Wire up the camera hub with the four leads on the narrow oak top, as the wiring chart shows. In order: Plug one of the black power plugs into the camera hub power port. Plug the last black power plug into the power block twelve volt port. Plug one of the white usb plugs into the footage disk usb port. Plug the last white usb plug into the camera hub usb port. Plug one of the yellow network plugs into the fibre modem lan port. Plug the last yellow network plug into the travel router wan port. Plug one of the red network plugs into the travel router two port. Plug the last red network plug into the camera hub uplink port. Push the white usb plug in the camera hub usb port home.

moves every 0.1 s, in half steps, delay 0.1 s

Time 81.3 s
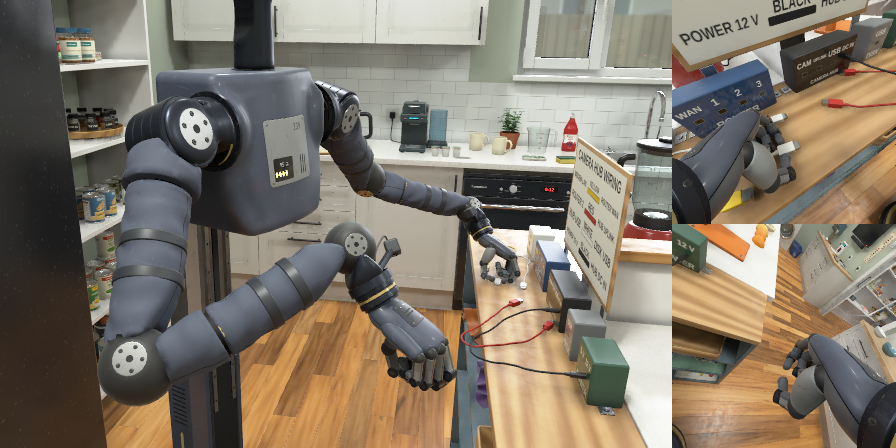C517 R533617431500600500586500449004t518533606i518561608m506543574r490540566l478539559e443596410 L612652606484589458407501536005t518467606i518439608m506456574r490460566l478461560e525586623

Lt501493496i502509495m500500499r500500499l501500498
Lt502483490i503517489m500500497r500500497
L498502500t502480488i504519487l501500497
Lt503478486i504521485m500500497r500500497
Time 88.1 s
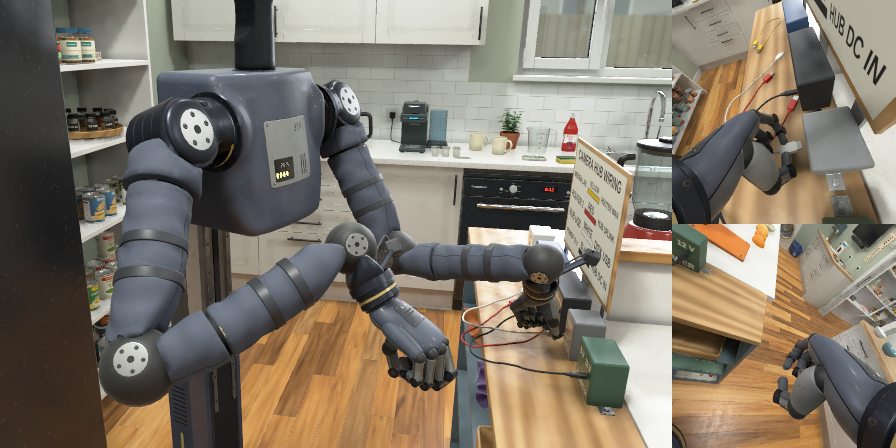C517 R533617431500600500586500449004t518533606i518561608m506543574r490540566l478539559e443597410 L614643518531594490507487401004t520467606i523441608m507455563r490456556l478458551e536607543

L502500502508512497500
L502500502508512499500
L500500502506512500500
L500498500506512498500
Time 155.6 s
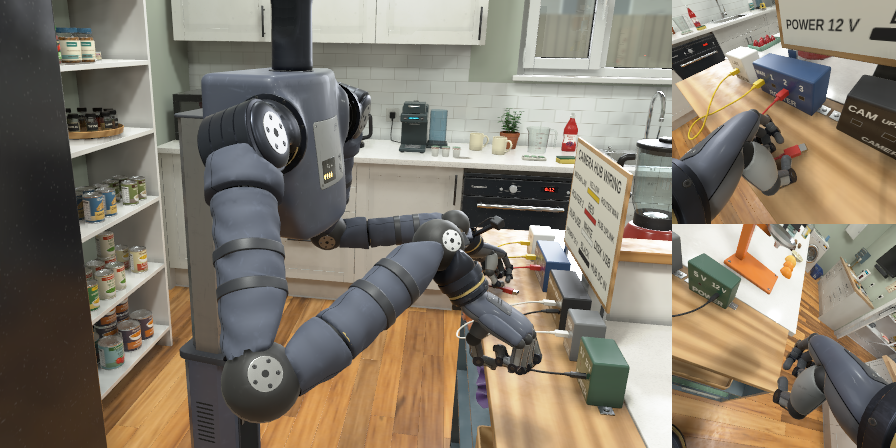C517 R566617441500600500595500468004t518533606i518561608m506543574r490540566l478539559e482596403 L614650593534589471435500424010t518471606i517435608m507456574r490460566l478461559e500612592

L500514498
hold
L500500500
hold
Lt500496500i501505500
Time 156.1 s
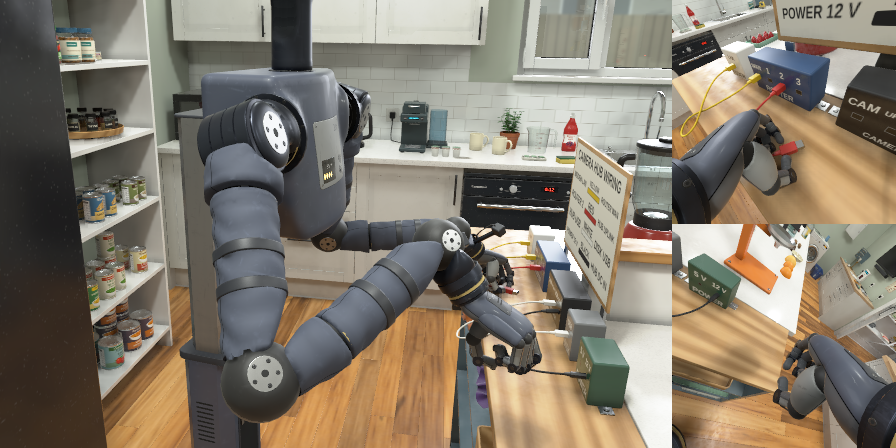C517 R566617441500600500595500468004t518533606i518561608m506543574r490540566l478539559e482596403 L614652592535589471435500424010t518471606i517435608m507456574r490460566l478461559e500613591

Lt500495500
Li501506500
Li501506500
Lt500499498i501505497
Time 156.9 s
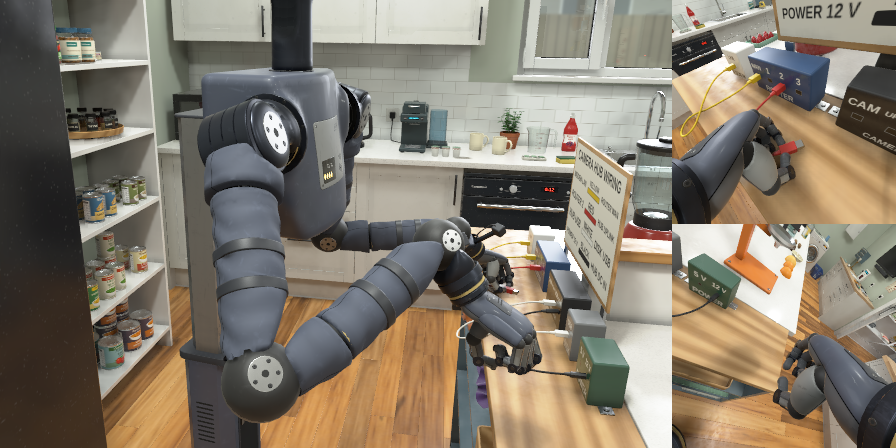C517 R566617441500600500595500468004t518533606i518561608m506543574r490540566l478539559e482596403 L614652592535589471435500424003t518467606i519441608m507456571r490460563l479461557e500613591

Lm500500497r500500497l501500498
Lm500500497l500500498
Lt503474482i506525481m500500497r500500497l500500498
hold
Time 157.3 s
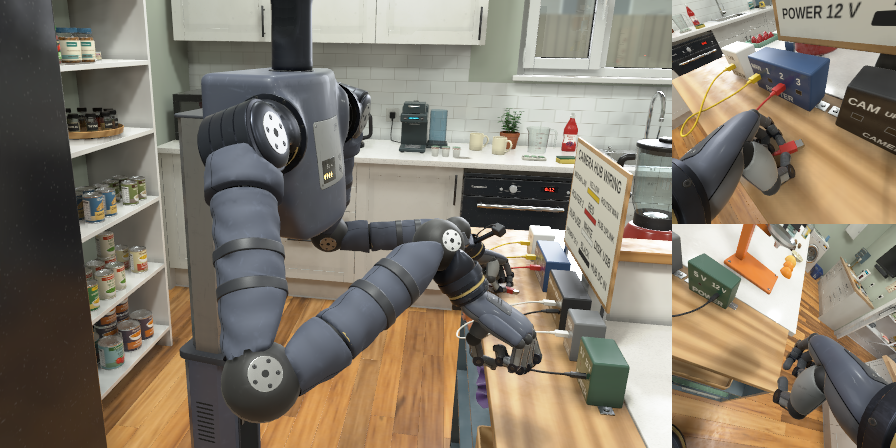C517 R566617441500600500595500468004t518533606i518561608m506543574r490540566l478539559e482596403 L614651592535589471435500424003t518466607i518441609m507456566r490460559l479460553e500613591

Lm500500497r500499497l500499498
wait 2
L500476496498498500500m500499498r500499498l500499498
L499452486500494500500
L498442464500482500500e510512469
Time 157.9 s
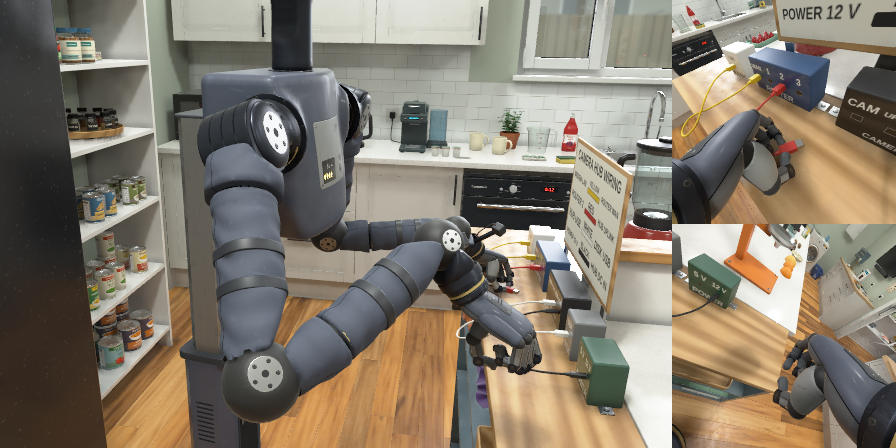C517 R566617441500600500595500468004t518533606i518561608m506543574r490540566l478539559e482596403 L614648592535589471436500423003t518466607i518441609m507456564r490459557l478459552e500613590

L494448444500468500500r500498499e517514459
L494464432500462500500e525514458
L495484428500460500500e531512460
L499502430500460500500e538510461
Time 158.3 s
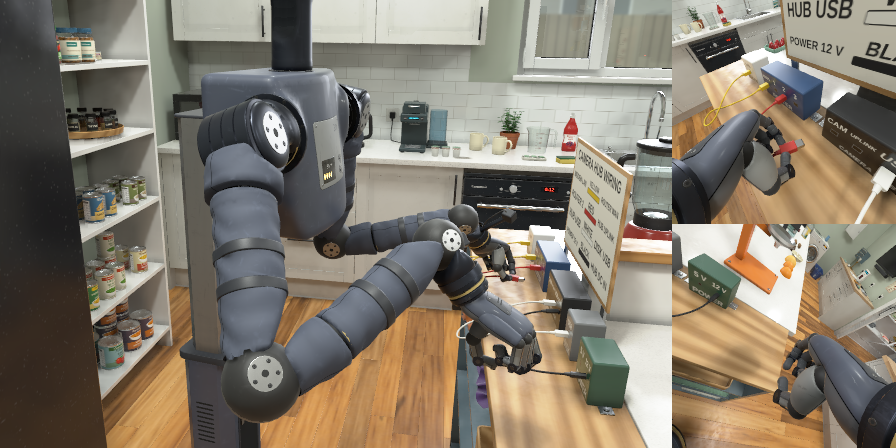C517 R566617441500600500595500468004t518533606i518561608m506543574r490540566l478539559e482597403 L613639580541589479455500411003t518466607i518441609m507455563r490457556l478459551e505616582

L502514434500462500500e544506465
L504520446500470500500e542502475
L508520463500480500500e535500486
L505512482500490500500e522498495
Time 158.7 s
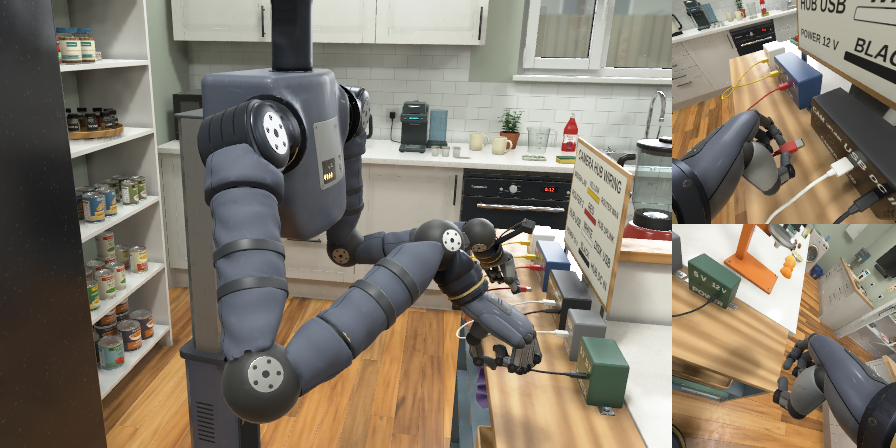C517 R566617441500600500595500468004t518533606i518561608m506543574r490540566l478539559e482596403 L614642568545589490479500402003t518466607i518441609m507455563r490457556l478459551e513617576

hold
L500500500
hold
L502500500500500502500
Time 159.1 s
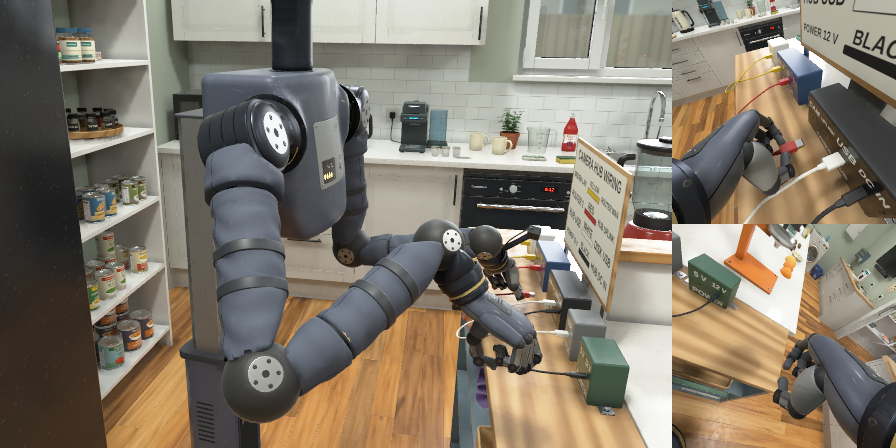C517 R566617441500600500595500468004t518533606i518561608m506543574r490540566l478539559e482596403 L614643567545589492482500402003t518466607i518441609m507455563r490457556l478459551e514617576

L516498497498500506500e529496508
L530496494499502508500e549490517
L536494494498502506500e551490509
L534496494498500506500
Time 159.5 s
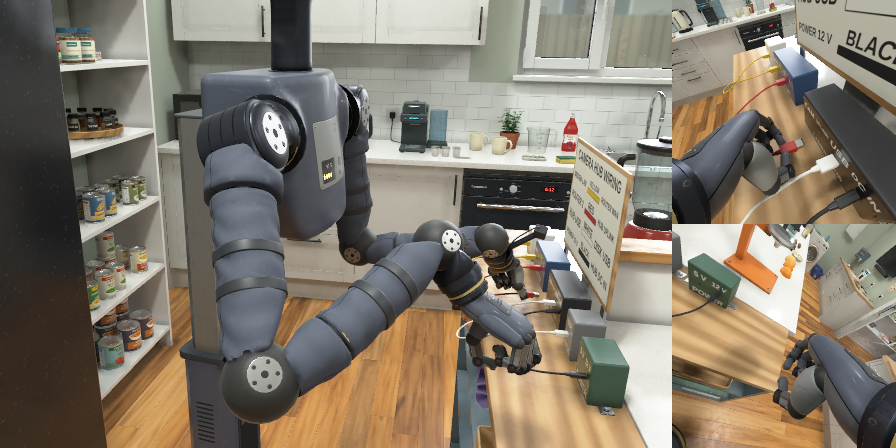C517 R566617441500600500595500468004t518533606i518561608m506543574r490540566l478539559e482596403 L618642566542590491481499402003t518466607i518441609m507455563r490457556l478459551e522615578

L524498496
L516498497
L510500497
L510500497
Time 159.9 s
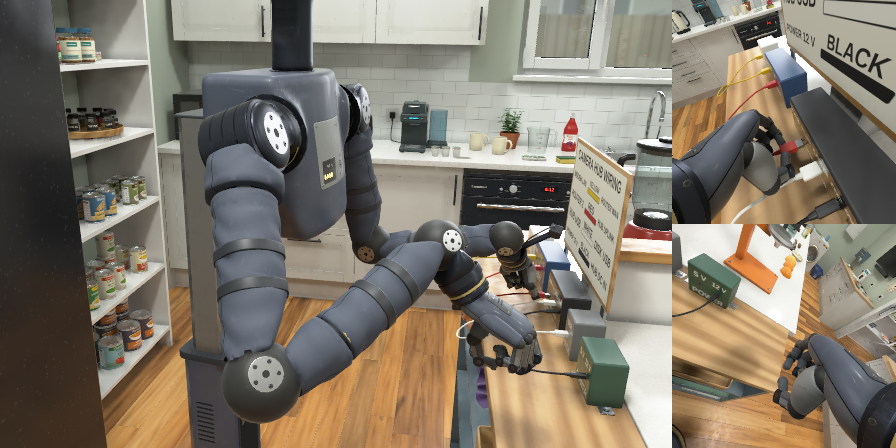C517 R566617441500600500595500468004t518533606i518561608m506543574r490540566l478539559e482596403 L623642565540591490481498402003t518466607i518441609m507455563r490457556l478459551e526614576

L508500499
L508500499
hold
hold
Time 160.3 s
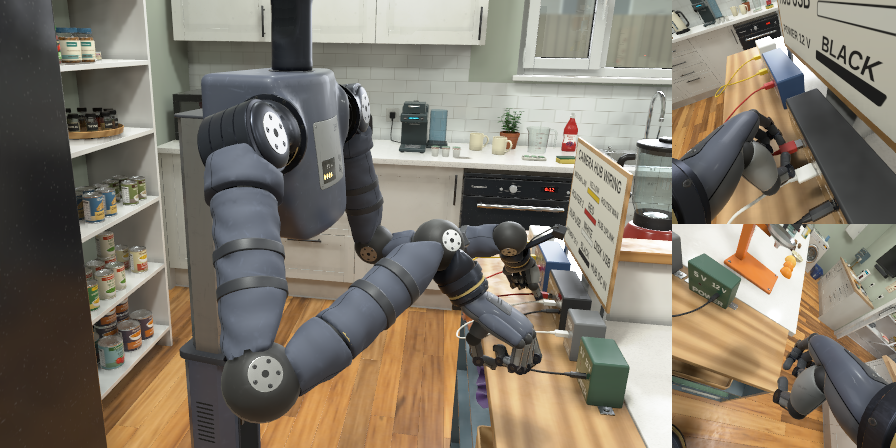C517 R566617441500600500595500468004t518533606i518561608m506543574r490540566l478539559e482596403 L624642565540591490481498402003t518466607i518441609m507455563r490457556l478459551e527614576

L504500498
hold
hold
hold
L506500498
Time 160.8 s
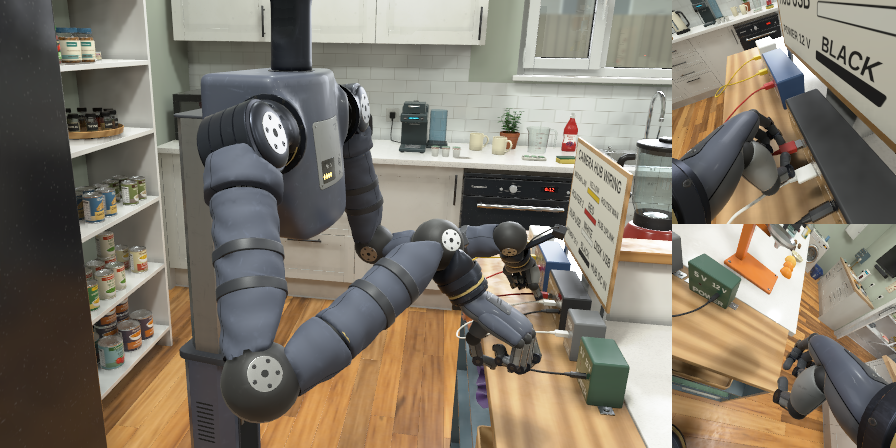C517 R566617441500600500595500468004t518533606i518561608m506543574r490540566l478539559e482596403 L624642565540591491482498402003t518466607i518441609m507455563r490457556l478459551e527614576

L510500495
L514498495
L516498493
L518498493
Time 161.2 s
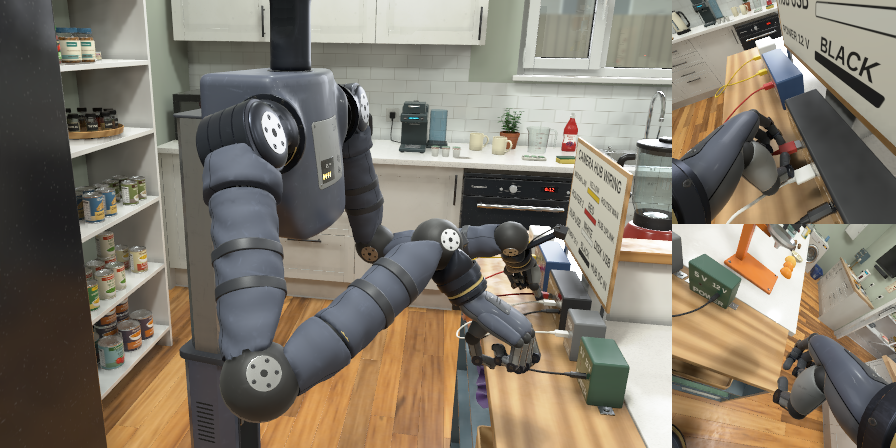C517 R565617441500600500595500468004t518533606i518561608m506543574r490540566l478539559e482596403 L625642565540591491482498402003t517466607i518441609m507455563r490457556l478459551e528614575

L518498493
L519498491500502498500
L521498489
L521498489t505475483i506526479r499500500
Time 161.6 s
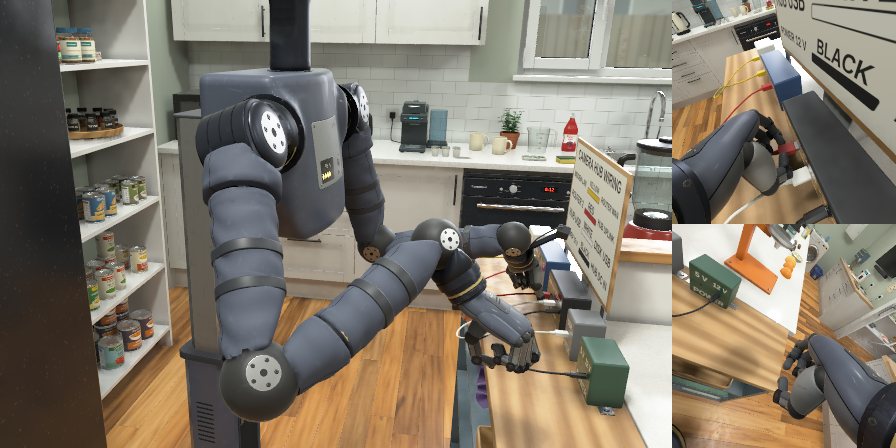C517 R565616441500600500595500468004t518533606i518561608m506543574r490540566l478539559e482596403 L626642565540591491482499402003t515465606i518440609m507455563r490457556l478459551e530614575

L523500488
L523500488
hold
L517500489
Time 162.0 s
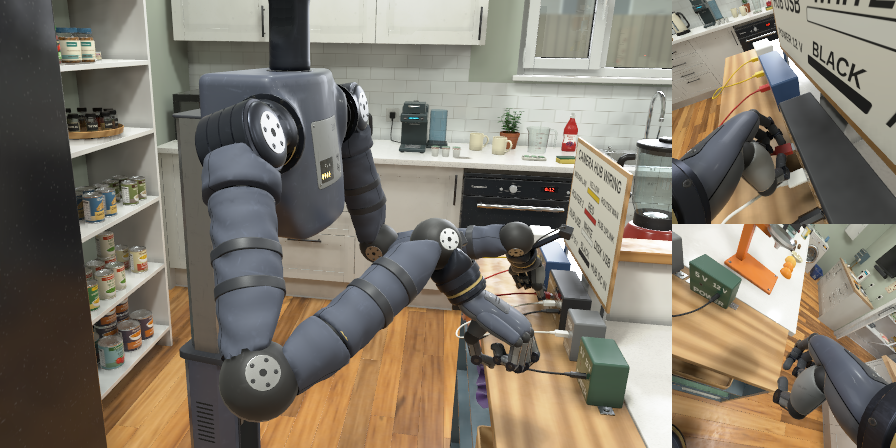C517 R565616441500600500595500468004t518533606i518561608m506543574r490540566l478539559e482596403 L628642564540591491482498402002t511465606i518440609m507455563r490457556l478459551e531614574

hold
hold
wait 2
L515502487
L517502485
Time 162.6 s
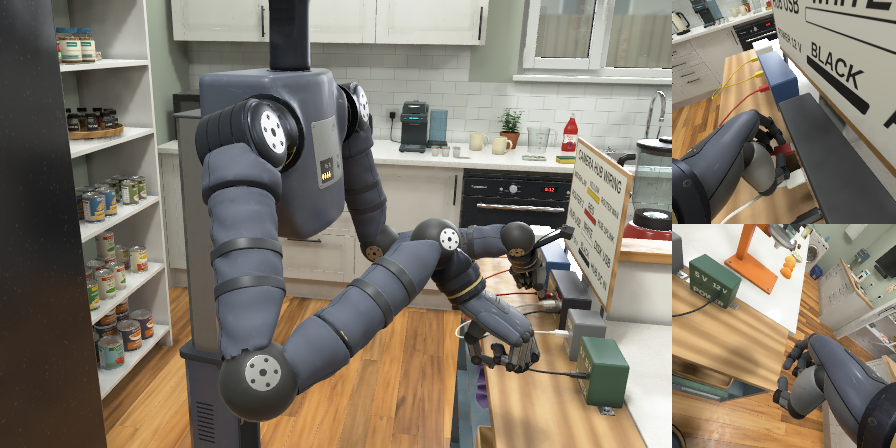C517 R565616441500600500595500468004t518533606i518561608m506543574r490540566l478539559e482596403 L628642564540591491482498402002t512464605i518440609m507455563r490457556l478459551e531613574

L517502485
L517502485
L517502485
hold
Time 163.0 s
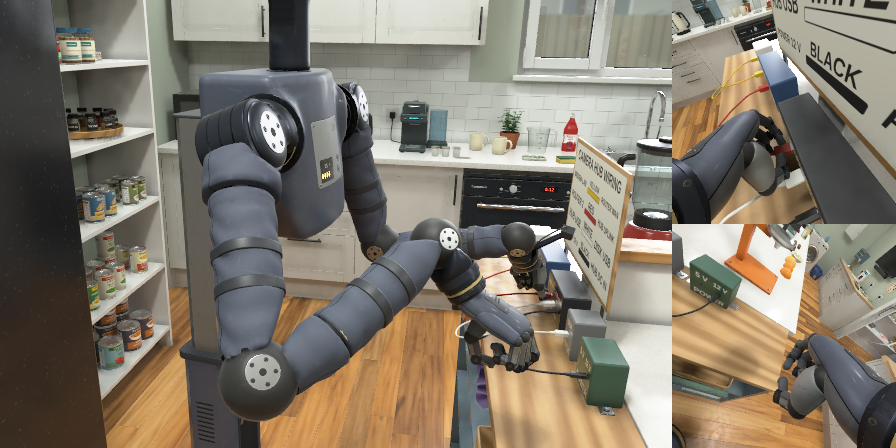C517 R565616441500600500595500468004t518533606i518561608m506543574r490540566l478539559e482596403 L628642564540591491482498402001t512464605i518440609m507455563r490457556l478459551e531613573

hold
hold
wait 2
L515502485
L515502485
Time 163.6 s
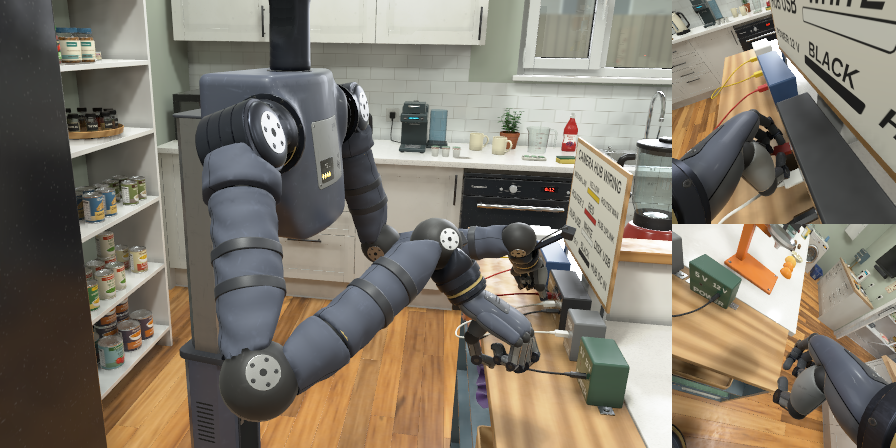C517 R565617441500600500595500468004t518533606i518561608m506543574r490540566l478539559e482596403 L629642564540591491482498402001t512464605i518440609m507455563r490457556l478459551e532613573

L517502485
hold
hold
hold
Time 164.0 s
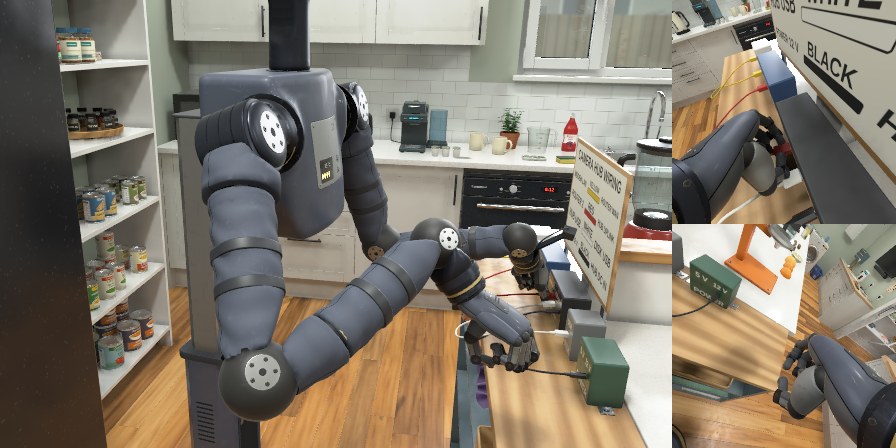C517 R565616441500600500595500468004t518533606i518561608m506543574r490540566l478539559e482596403 L629642564540591491482498402001t512464605i518440609m507455563r490457556l478459551e532613573

L503502488
L491502491
L491502491
L493502490
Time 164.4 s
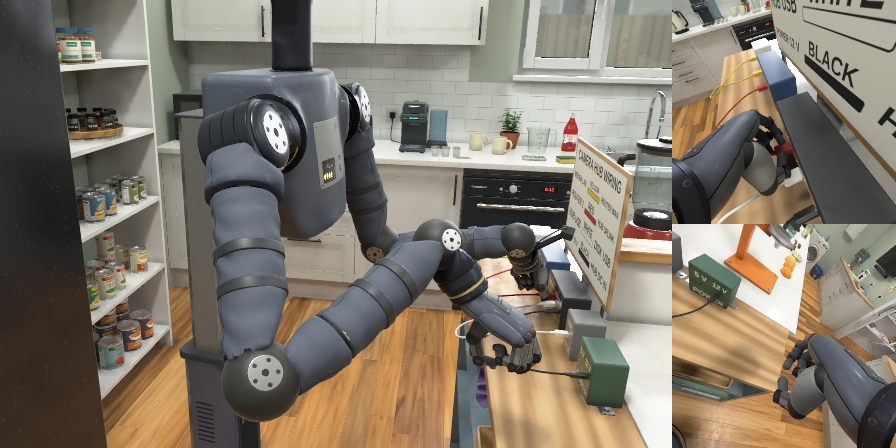C517 R566617441500600500595500468004t518533606i518561608m506543574r490540566l478539559e482596403 L629642563541591491482498402001t514464605i519440609m507455563r490457556l478459551e530614573

hold
hold
L498500496t504482489i504521486
L500500498t501493497i501508496
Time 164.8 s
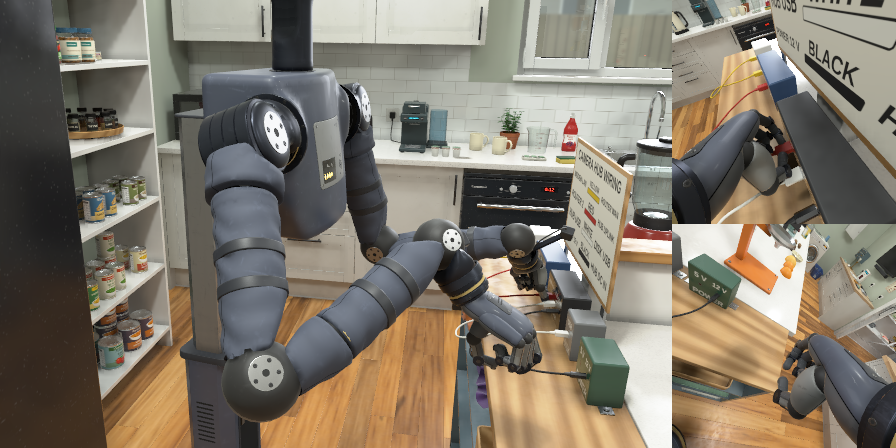C517 R566617441500600500595500468004t518533606i518561608m506543574r490540566l478539559e482596403 L628642563540591490481498402002t515464605i519440609m507455563r490457556l478459551e530614573

L500500500t500501500i500499500
L498496500t500502500i500498500
L494480500t500504501i500497500e503498510
L488464503t500503500
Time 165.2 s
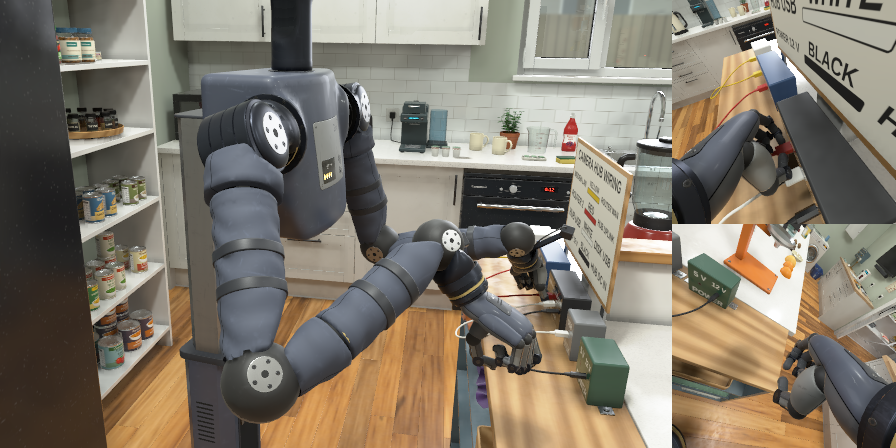C517 R566617441500600500595500468004t518533606i518561608m506543574r490540566l478539559e482596403 L628641563540591490481498402005t514467606i518437609m507455563r490457556l478459551e531614574

L486454503t501501500m500500501
L486458503t502500500i500500499m500501505r500501502l501502503
L492474503t502500500m500500506r500502506l501502505
Lt502500500m500500506r500501505l500501504
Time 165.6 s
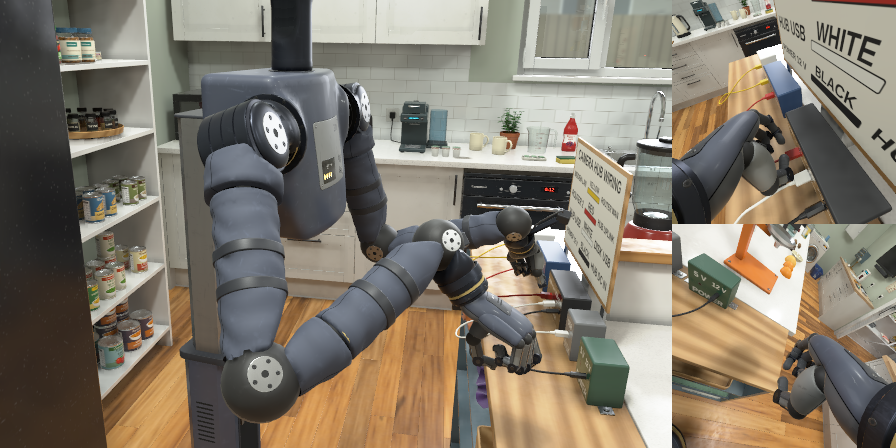C517 R566617441500600500595500468004t518533606i518561608m506543574r490540566l478539559e482596403 L625632564540591490481498402007t516468606i518437608m507456568r490459560l479461554e531613575

Lm500500506r501503504l500500502
L500500500i499500500r500502504l500500502
L498498500500502500500t501505500i499496499m499501503
L492494501500508502500t499512502i498488500r500500502
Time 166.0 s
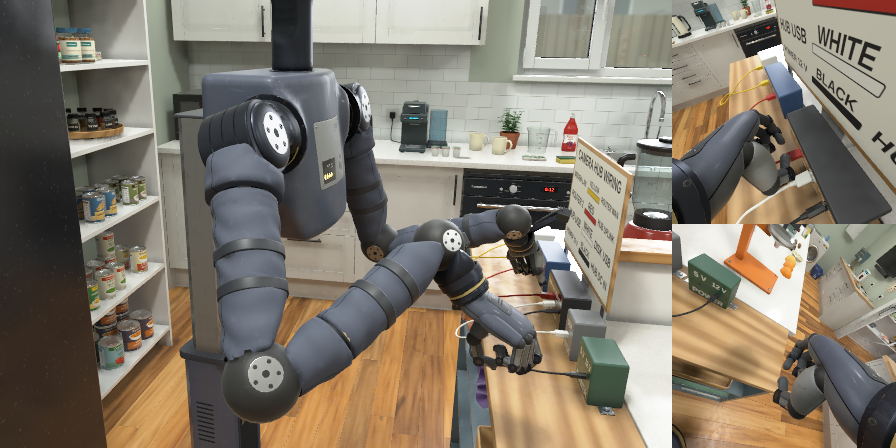C517 R566617441500600500595500468004t518533606i518561608m506543574r490540566l478539559e482596403 L625632564540591490480498402010t517471606i518435608m506456573r490461564l478461557e530613576

L486490505500516504500t497517506i497481507m500500501r500499501l501500502
L478486507503526508500t497516508i498485508r500499501
L474480508503534508500i499490506r500499501
L472480508505538508500t499506504l500500501e480490555
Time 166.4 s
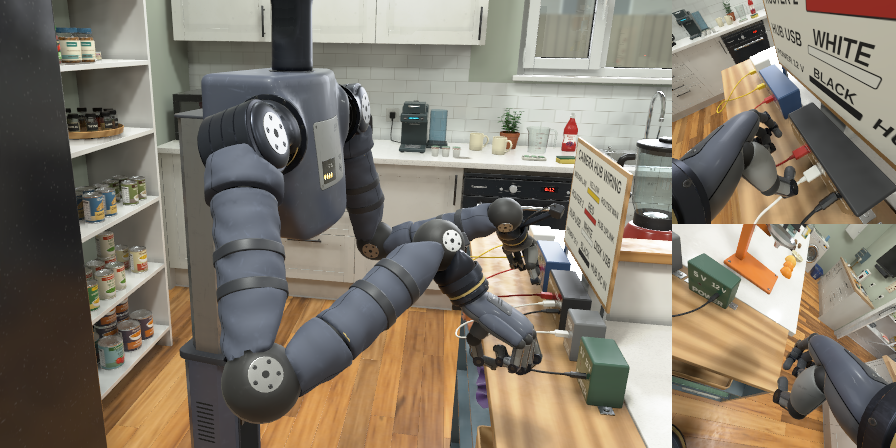C517 R566617441500600500595500468004t518533606i518561608m506543574r490540566l478539559e482596403 L621629565534593485463498407036t514488614i515417616m506456574r490460565l479461558e527613582

L472480506505538508500r500500501l500500501e482488557
L474482506505538510500t500501501e484486555
L474482506505538510500t501500500e485484553
L474482508507538508500
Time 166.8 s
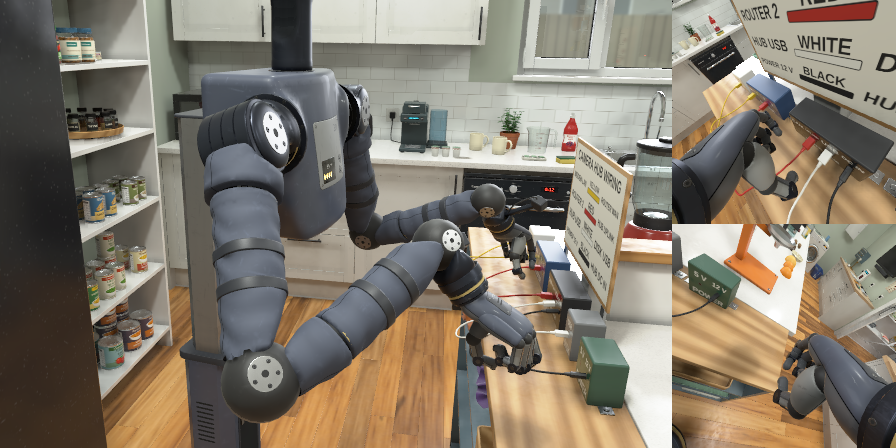C517 R566617441500600500595500468004t518533606i518561608m506543574r490540566l478539559e482596403 L615625566523595481439499421040t514491616i515416616m506456574r490460566l479461559e524610594

L474484508506538506500
L474484506506538506500
L476486506506538506500
L476486506506538506500
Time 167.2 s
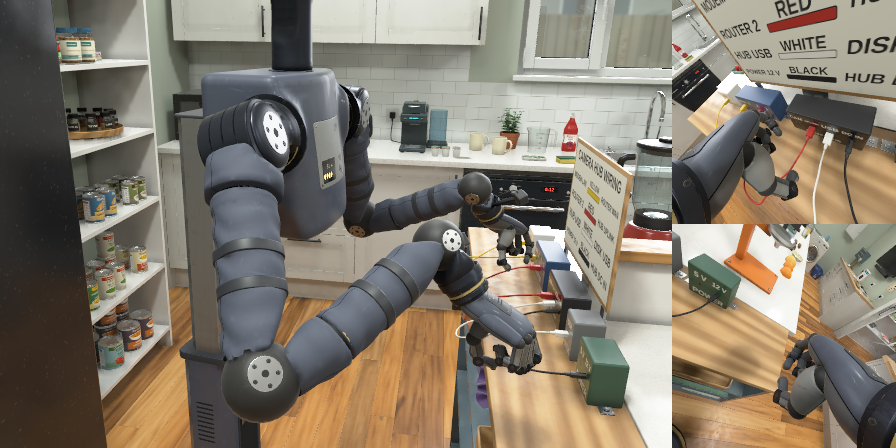C517 R566617441500600500595500468004t518533606i518561608m506543574r490540566l478539559e482596403 L608622568512597481417499444040t515491615i515416616m506456574r490460566l479461559e520605605

L476486506508538505500
L476488506508538505500
L476488506508538503500
L476488506508538501500
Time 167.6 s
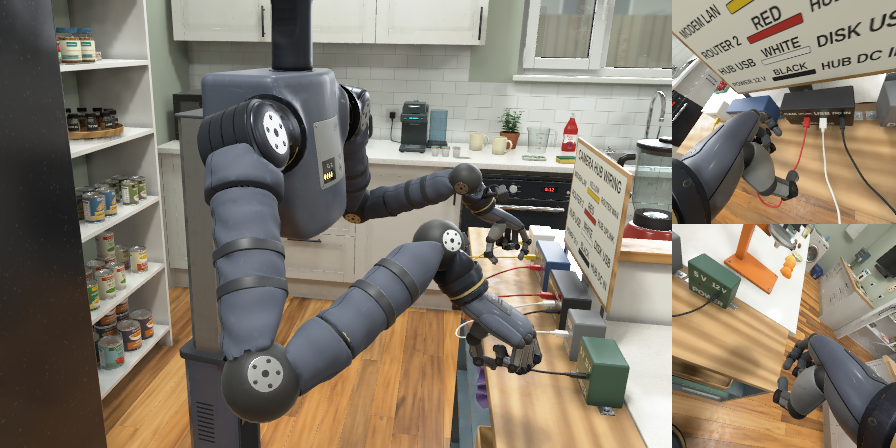C517 R566617441500600500595500468004t518533606i518561608m506543574r490540566l478539559e482596403 L603619569504599485405499470040t515491615i515416616m506456574r490460566l479461559e517599615

L474490506508538501500
L476492506508538501500e487458547
L476494506508538501500
L476496506510538501500
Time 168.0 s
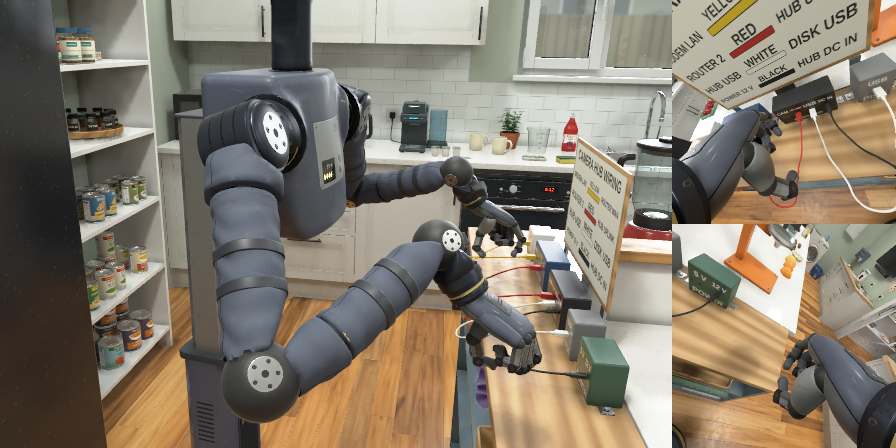C517 R566617441500600500595500468004t518533606i518561608m506543574r490540566l478539559e482596403 L598618570500600491400500494040t515491615i515416616m506456574r490460566l479461559e514591625

L476498504510538499500
L476502504508538497500
L476504506508536497500
L480506505506528500500
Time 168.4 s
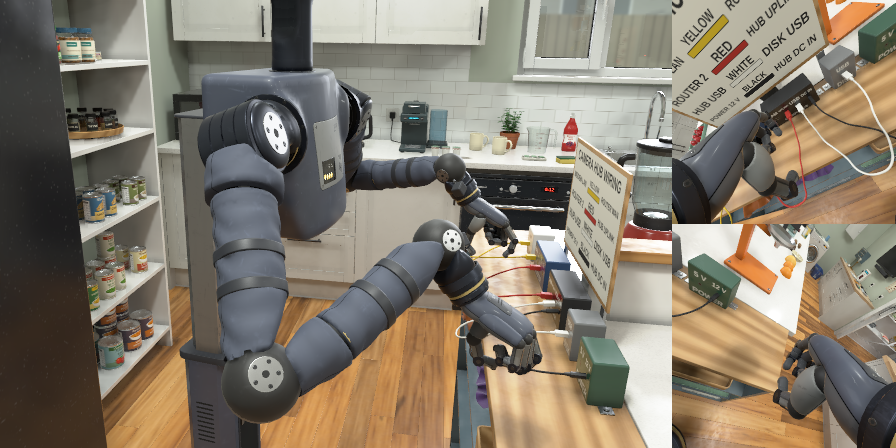C517 R566617441500600500595500468004t518533606i518561608m506543574r490540566l478539559e482596403 L592618571500600499403500525040t515491615i515416616m506456574r490460566l479461559e510583631

L486508503504520500500
L494506500502510500500
L498502500
L500500500500500500500
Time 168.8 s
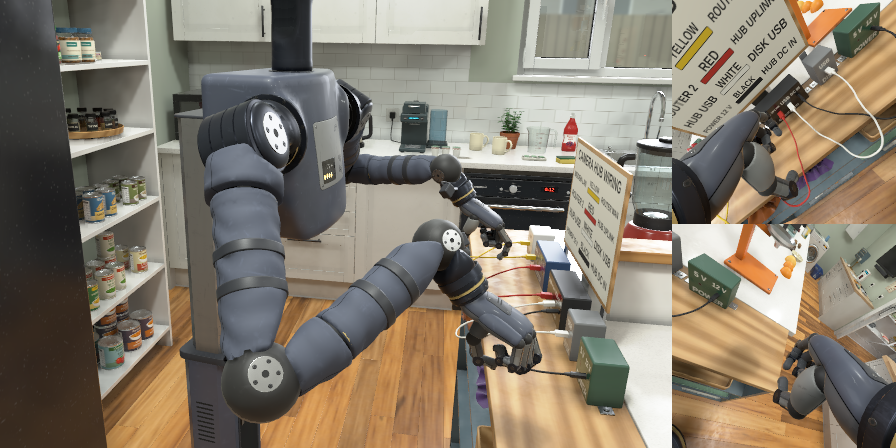C517 R566617441500600500595500468004t518533606i518561608m506543574r490540566l478539559e482596403 L591619572500600500405500532040t515491615i515416616m506456574r490460566l479461559e509580633

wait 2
Lt500502502i499497503
Lt501508506i499490507
Lt500515508i500487508
Lt496517505i501487505
Lt500512502i501491501
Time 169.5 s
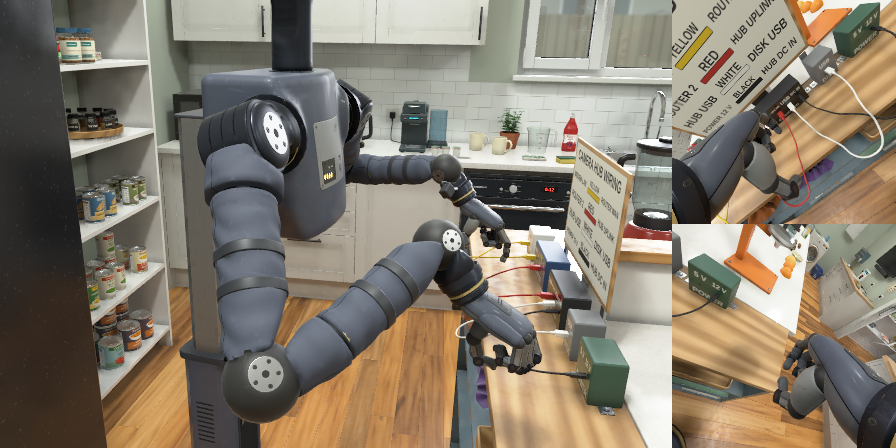C517 R566617441500600500595500468004t518533606i518561608m506543574r490540566l478539559e482596403 L591619572500600500405500531058t515502623i514402624m506456574r490460566l479461559e508580633

Lt502507500i501494499
Lt502503500
hold
hold
